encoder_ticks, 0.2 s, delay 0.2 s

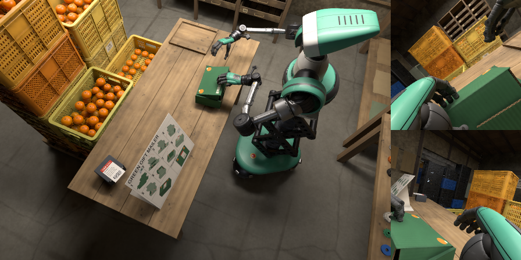R joints 23 50 -26 92 122 -42 -49, 525 -164 152, 12 69 -71, 69 46 56, 80, tips 14 -4 123, 21 91 125, 4 91 125, -13 91 122, -27 91 109. L joints 57 31 -93 121 -15 -94 94, 440 8 118, 48 2 -87, -87 -4 -49, 49, tips 15 -18 124, 22 -82 125, 5 -82 125, -12 -81 122, -27 -78 109. Torso joints 287. Base. Camera 282 1014 1409, 15 -43 -89, -94 -34 1
2312,2613,1751,3097,3438,1573,1486,80,14,-4,123,21,91,125,4,91,125,-13,91,122,-27,91,109,2702,2395,986,3429,1880,982,3115,49,15,-18,124,22,-82,125,5,-82,125,-12,-81,122,-27,-78,109,287,0,0,2048

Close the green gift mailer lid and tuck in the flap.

2319,2640,1757,3094,3468,1556,1483,74,15,2,124,21,91,125,4,91,125,-13,92,122,-28,93,107,2712,2405,1055,3442,2075,989,3065,54,15,-14,124,21,-84,125,5,-84,125,-12,-83,122,-27,-81,109,287,0,0,2048
